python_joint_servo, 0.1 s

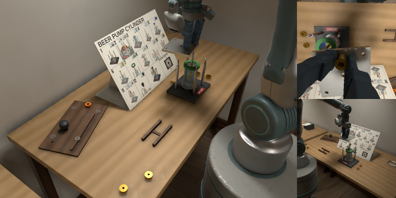R joints 21 2 115 0 63 -12, 411 -146 249, -1 1 -100, 15 99 1, 19. Torso joints 125. Base. Camera -65 611 695, 52 -58 -62, -75 -66 0
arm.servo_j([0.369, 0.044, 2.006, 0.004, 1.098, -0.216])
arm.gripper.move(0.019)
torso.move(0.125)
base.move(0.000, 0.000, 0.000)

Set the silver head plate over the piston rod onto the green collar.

arm.servo_j([0.398, 0.069, 1.993, 0.001, 1.079, -0.131])
arm.gripper.move(0.009)
